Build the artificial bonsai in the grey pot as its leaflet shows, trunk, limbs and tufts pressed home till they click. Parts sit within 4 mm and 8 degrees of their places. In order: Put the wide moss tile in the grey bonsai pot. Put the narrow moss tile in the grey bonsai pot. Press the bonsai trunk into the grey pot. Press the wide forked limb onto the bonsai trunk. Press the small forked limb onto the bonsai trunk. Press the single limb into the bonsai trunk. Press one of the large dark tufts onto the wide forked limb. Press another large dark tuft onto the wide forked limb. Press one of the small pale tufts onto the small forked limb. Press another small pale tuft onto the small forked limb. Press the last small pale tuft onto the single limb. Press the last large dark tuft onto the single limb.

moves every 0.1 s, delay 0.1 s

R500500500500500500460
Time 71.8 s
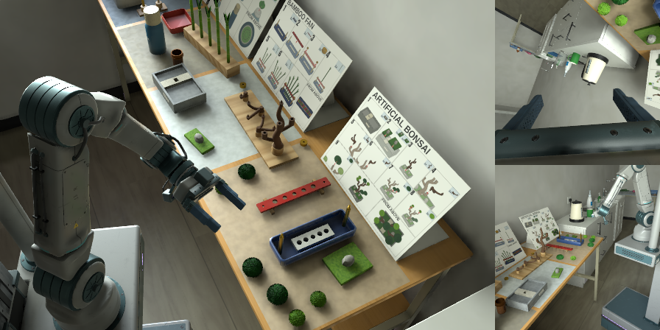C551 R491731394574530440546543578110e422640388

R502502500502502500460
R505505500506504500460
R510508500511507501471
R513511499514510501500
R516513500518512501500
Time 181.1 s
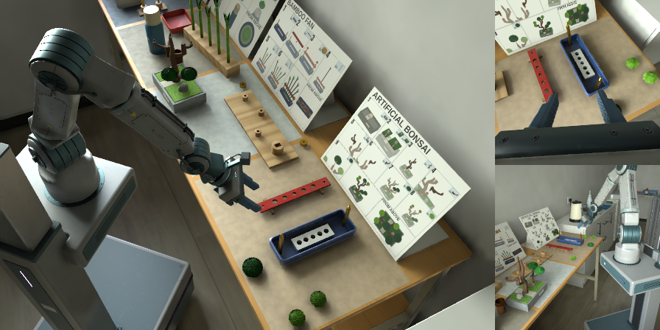C551 R508758423564577503504500400060e414645424

R521523438499513500500
R519527438500514500500
R518531439500515500500
R517533442499516500500
R517534445499515500500
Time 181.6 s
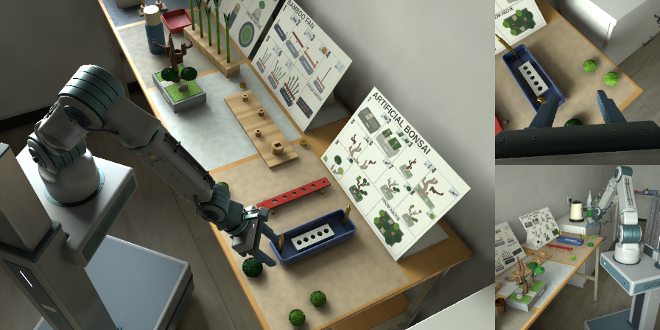C551 R518771391562577487480500402060e428657413

R515532453499513499500
R513529460499511499500
R512525474499507500500
R511522487
R507515495
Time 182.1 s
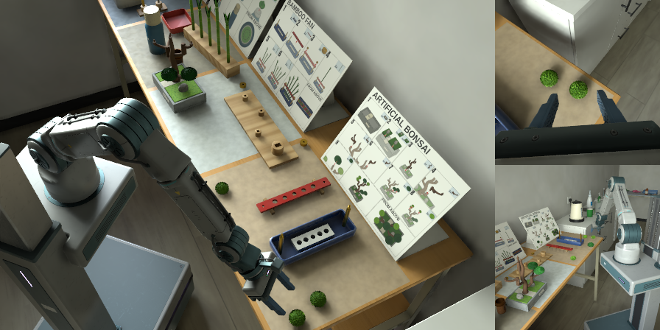C551 R525787368558577474460499408060e442673408

hold
hold
R500500501
hold
R501501500
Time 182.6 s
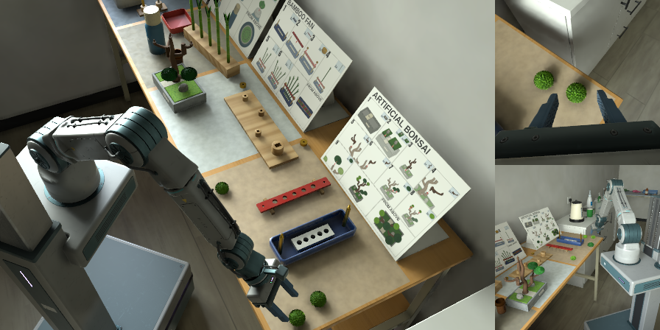C551 R527791366558577474460499408060e445676407

R503506500500501499500
R505513500
R507519500
R508520498
R508519497501500499500
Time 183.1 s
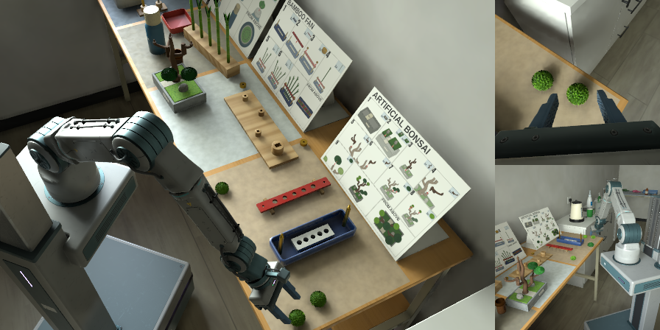C551 R529796366558577473459499409060e448680407

R507516498
R504512498
R503508499
R502504499
hold
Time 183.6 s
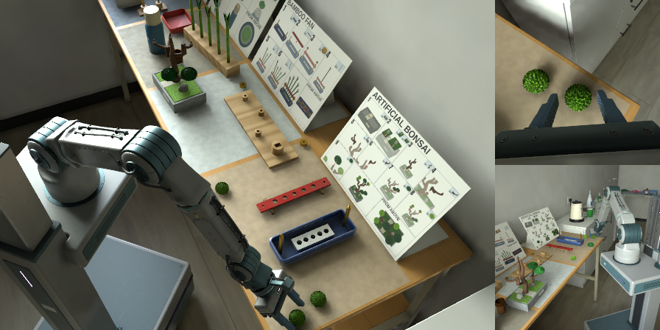C551 R532804365559576474459501409060e451688405

R500500500
R499500500500500500460
R500500500500500500460
R500500500500500500460
hold
hold
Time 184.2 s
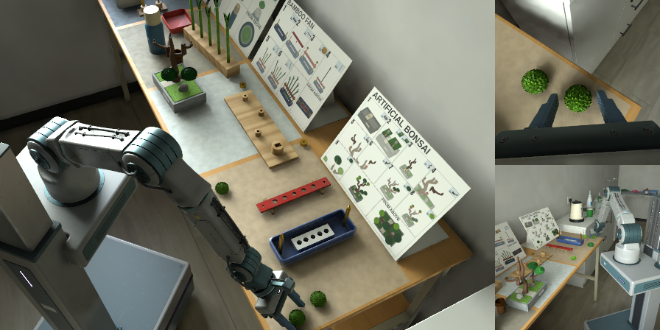C551 R532804365559576474459501409060e451688405

hold
R500500500500500500460
hold
R500498500
R500491500
R499484500
R499479500
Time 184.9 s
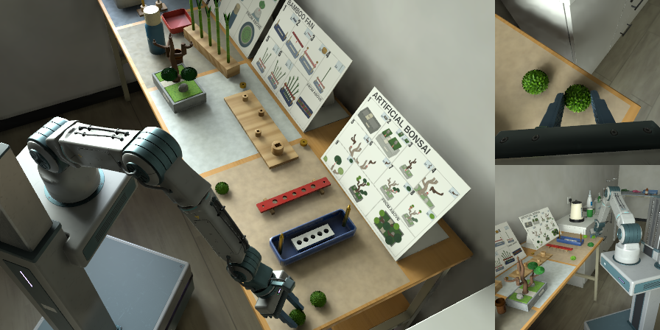C551 R532803365559576474459501409040e451687405

R500479501
R501486501
hold
hold
R499498501
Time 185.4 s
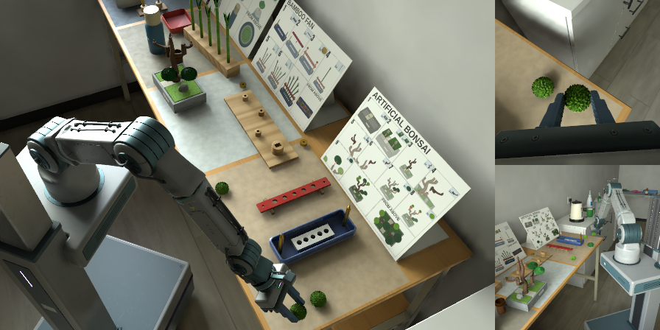C551 R532795365559576474459501409040e448682406

R496491508499499500500
R492481516499498499500
R488472526499497498500
R485465531499496498500
R483459537498495498500
